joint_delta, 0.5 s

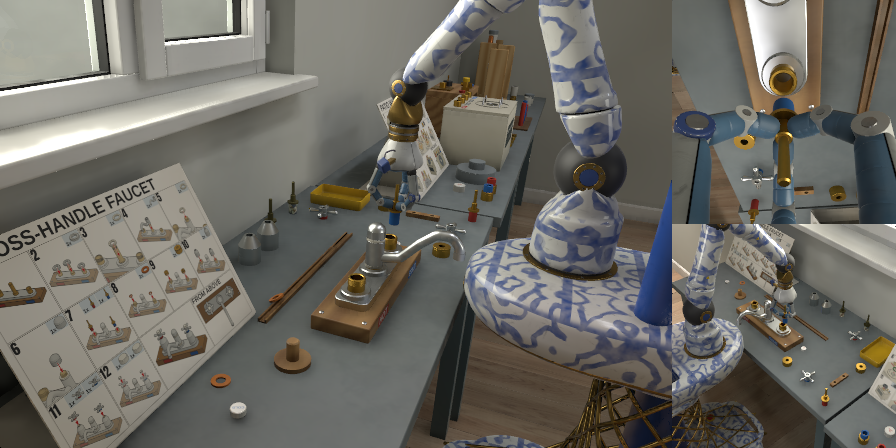R joints 1 14 -11 127 4 39 20, 406 -72 139, 1 0 -100, 81 -58 1, 9, tips 0 -13 132, 11 6 132, -11 6 132. Torso joints 477. Base. Camera 127 1008 556, 33 -86 -38, -93 -37 5

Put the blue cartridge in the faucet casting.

R484528511515508457519491t500505497i492496495m508496495 B500500500
